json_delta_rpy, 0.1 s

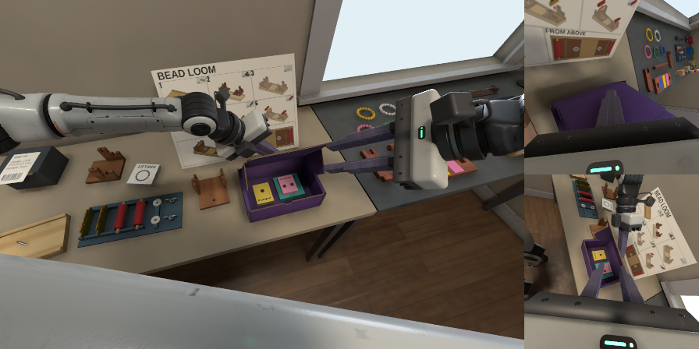R 419 -92 1049, 31 62 -72, 93 -6 36, 36. L 520 28 925, 38 -54 -75, 20 -75 63, 0. Base. Head 8 55. Camera 142 10 1355, 57 8 -81, 15 -99 0

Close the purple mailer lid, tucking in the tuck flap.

{"right": {"position": {"x": 0.4, "y": 7.4, "z": 3.2}, "rotation": {"roll": -0.2, "pitch": -2.0, "yaw": 3.5}}, "left": {"grip": 0.03}}
